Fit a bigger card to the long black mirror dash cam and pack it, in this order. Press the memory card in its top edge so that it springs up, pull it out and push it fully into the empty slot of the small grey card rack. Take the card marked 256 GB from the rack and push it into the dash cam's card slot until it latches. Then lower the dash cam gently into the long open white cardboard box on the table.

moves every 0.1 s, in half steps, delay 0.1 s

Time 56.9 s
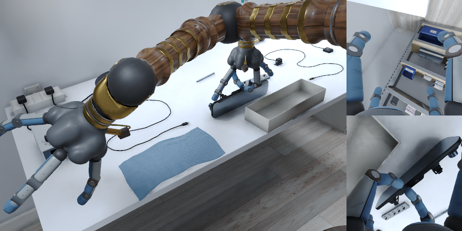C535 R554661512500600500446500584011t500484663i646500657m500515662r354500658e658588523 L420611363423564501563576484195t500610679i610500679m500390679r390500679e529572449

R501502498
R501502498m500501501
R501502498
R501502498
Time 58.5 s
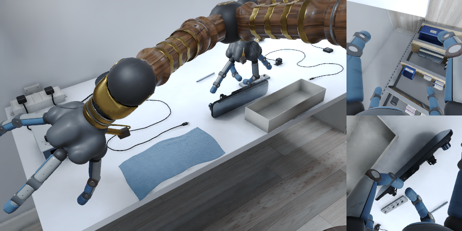C535 R553655516500600500446500584012t500484663i646500657m500516663r354500658e658584524 L420611363423564501563576484195t500610679i610500679m500390679r390500679e529572449

hold
hold
R503490499
R503484499
R503480499
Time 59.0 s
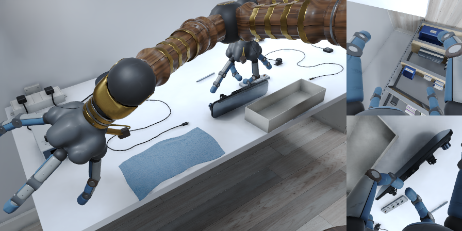C535 R553654516500600500446500584012t500484663i646500657m500516663r354500658e658584524 L420611363423564501563576484195t500610679i610500679m500390679r390500679e529572449

R503482499
hold
R503496499
hold
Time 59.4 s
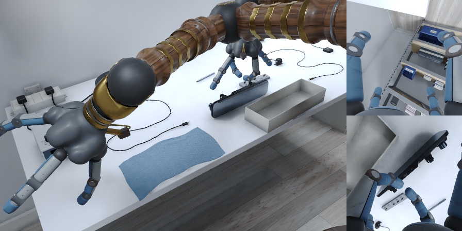C535 R553651516500600500446500584012t500484663i646500657m500516663r354500658e657583524 L420611363423564501563576484195t500610679i610500679m500390679r390500679e529572449

hold
Ri500500501
Rt500509502i492501507m500501506r513500511
Rt500523504i453502528m500505516r550502529
Rt500537500i414504533m500511522r585503533
Rt500536493i403504523m499512518r593503521
